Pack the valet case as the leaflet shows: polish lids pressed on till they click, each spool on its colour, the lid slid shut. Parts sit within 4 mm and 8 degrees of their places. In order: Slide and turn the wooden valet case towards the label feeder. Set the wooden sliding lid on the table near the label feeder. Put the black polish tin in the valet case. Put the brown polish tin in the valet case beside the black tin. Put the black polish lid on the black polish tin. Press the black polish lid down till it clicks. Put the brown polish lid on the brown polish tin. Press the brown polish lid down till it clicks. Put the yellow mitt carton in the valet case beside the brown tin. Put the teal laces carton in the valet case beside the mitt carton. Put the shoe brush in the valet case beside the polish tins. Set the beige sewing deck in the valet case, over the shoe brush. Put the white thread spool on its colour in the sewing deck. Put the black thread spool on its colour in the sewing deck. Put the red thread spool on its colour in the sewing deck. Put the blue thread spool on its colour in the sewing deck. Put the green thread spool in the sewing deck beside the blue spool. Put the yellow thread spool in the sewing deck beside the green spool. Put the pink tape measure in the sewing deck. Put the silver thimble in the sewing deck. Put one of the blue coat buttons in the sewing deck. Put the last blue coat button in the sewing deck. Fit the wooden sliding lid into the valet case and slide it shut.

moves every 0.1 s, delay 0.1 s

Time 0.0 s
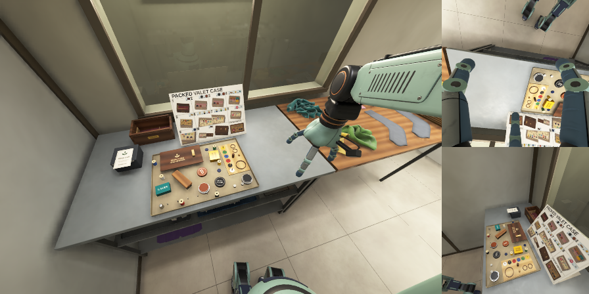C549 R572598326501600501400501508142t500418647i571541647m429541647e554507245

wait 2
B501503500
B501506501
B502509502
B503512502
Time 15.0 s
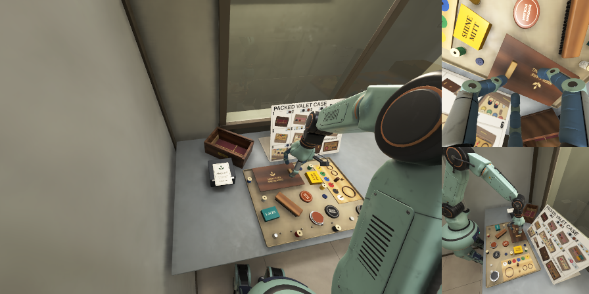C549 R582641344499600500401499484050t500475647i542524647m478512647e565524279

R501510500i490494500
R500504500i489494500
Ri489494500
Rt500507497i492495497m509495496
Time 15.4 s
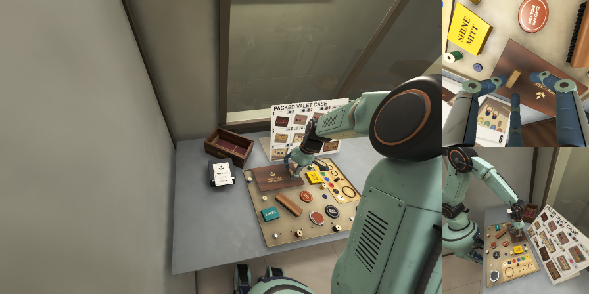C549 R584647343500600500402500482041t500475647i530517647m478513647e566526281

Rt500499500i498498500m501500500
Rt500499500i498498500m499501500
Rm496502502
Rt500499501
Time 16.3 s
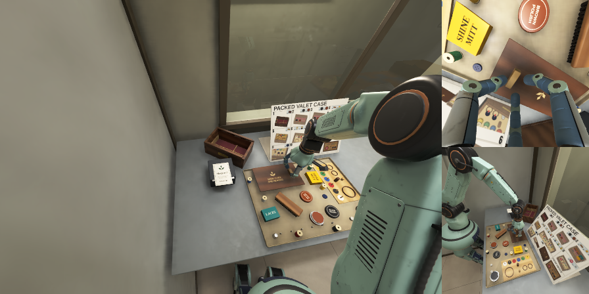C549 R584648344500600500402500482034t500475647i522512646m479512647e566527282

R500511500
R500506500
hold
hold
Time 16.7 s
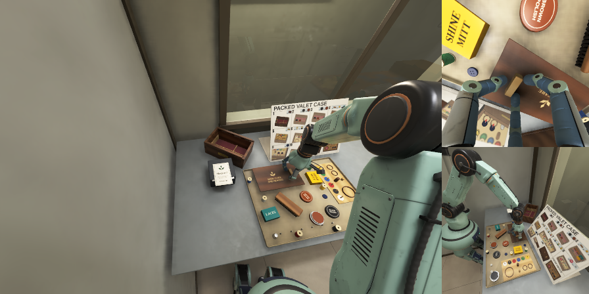C549 R584653344500600500402500482034t500475647i522512646m479512647e567529285

Rt500507500i495498500m505497500
Rt500503499i498499499m503499499
Rt500509496i489494495m511493495
Rt500505500i496498500m504497500
Rt500503501i498499501m502498501
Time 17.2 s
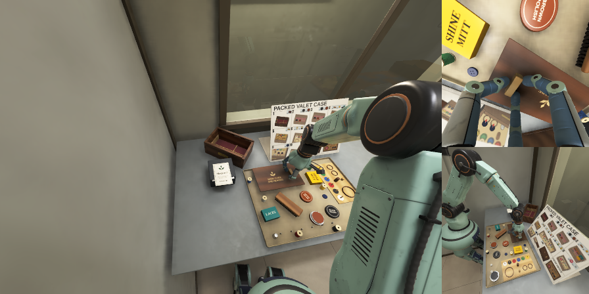C549 R584653344500600500402500482024t500480646i518510645m483510646e567529285

Rt500496501i500500502m496502502
Ri498498501
Ri497498500
Rt500503499i498498499m503498499
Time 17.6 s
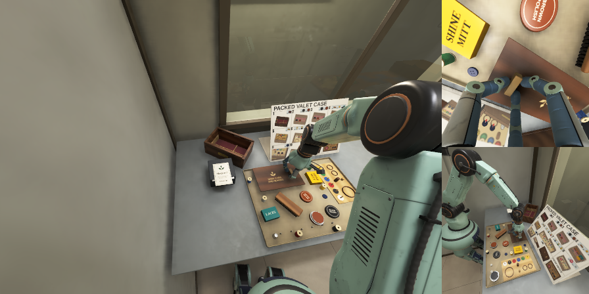C549 R584653344500600500402500482023t500479646i515509646m483510647e567529285

Rt500512496i489493493m514492493
Rt500519491i481488486m523486486
Rt500520490i478486484m523486484
R500497499t500520490i485487489m514488490
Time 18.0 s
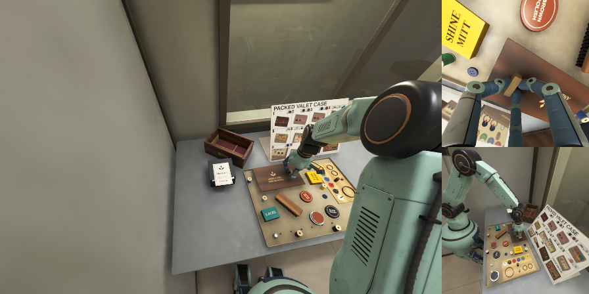C549 R584653344500600500402500482010t500482645i507507643m492507643e567529285

R499486497t500521489i487487490
R497476492i488487491m511488492
R491479475i488486490m511487491
R485487459
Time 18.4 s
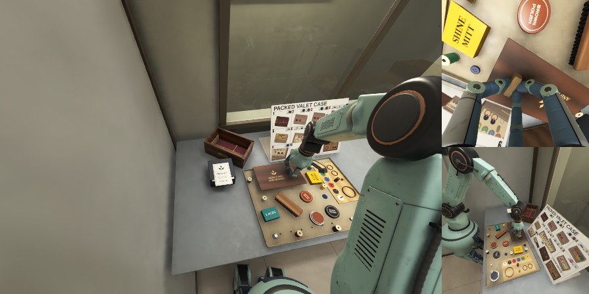C549 R584648342500600500402500482008t500483645i506507642m494507642e566526281

R480494451i489485490m511486491
R478498450
R475499453
R471500455i490484490m510486491
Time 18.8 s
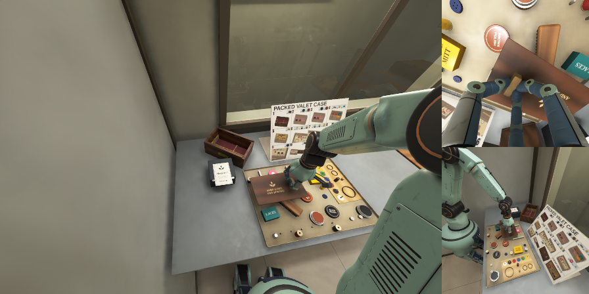C549 R576644322500600501402500482007t500482645i506506643m494507643e561516267

R465500459
R459499465498501500500t500520490i485488488m515488488
R454499475
R451500485499500501500
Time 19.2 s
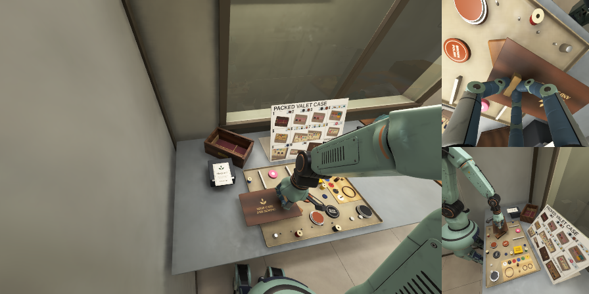C549 R560644304501600500401501483007t500482646i506506643m494506643e555510255

R447500496
R446500504
R445502508
R448505510
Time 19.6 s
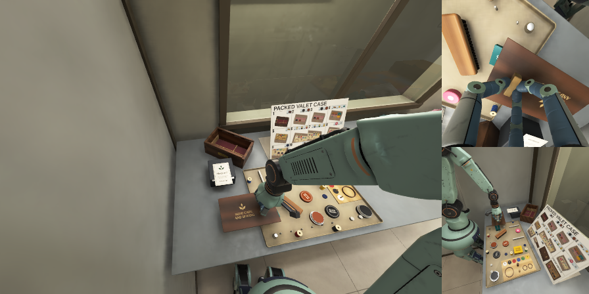C549 R538644301501600500401501483007t500482646i506507643m494507643e549509254

R460514508
R472523505
R485523503
R495518502
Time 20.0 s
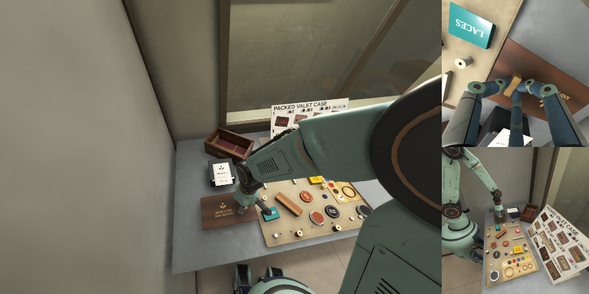C549 R520650303501600500401500483007t500482646i506507643m494507643e542514263

R499512501
R500509500
R500507500500500500500
R500507500
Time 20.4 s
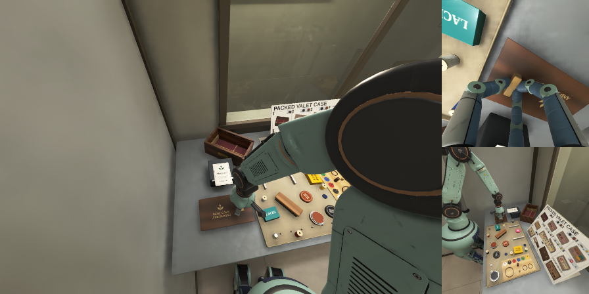C549 R519656304500600500401500483007t500482646i506507643m494507643e539517269

hold
hold
hold
R500500500t500510495i492493494m508493494
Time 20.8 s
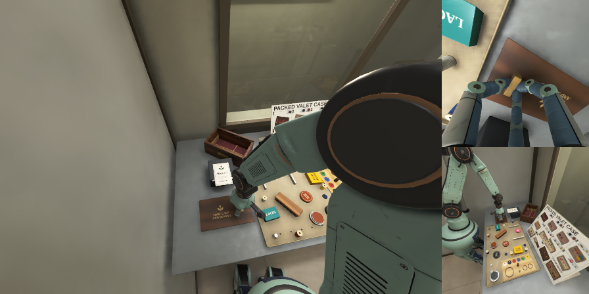C549 R519658304500600499401500483007t500482646i506507643m494507643e538518270

Rt500499500i499500500m501500500
Rt500498500i502501500m498501500
Rt500496500i503502500m496502500
Rt500495500i508503501m492503501
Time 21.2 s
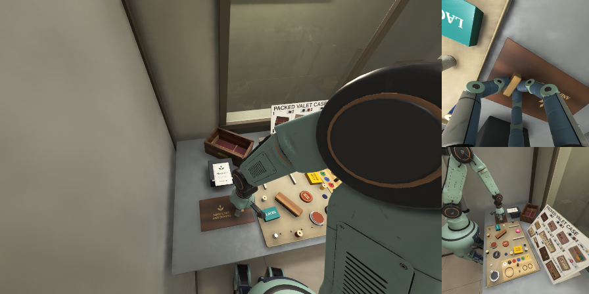C549 R519658304500600500401500483011t500480646i507508643m493508643e538518270

Rt500495500i510504502m490503502
Rt500499500i510503503m490503503
Ri507502502
R500495500m496501502
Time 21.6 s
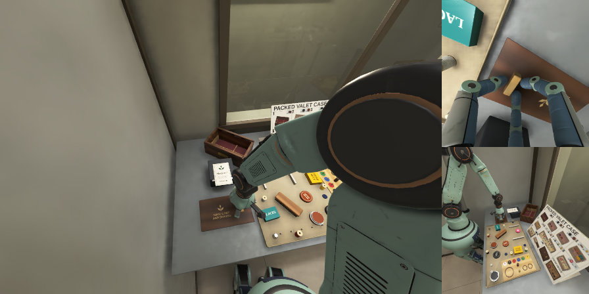C549 R519658304500600500401500483026t500475646i516511645m484511645e538518270

R500486500i503501501
R500482500m498500501
R500485500
R500491500
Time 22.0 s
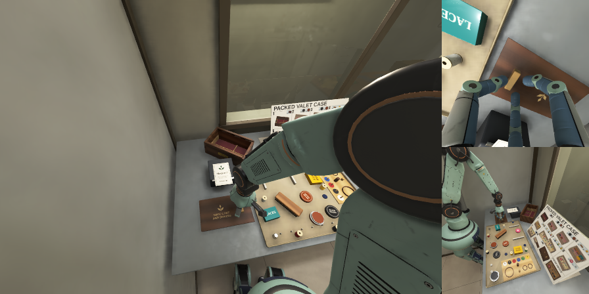C549 R519653304500600500401500483031t500476646i520512646m480512647e540515266

R500496500
hold
hold
R507491500500502500500t500488500i511506500m489507500
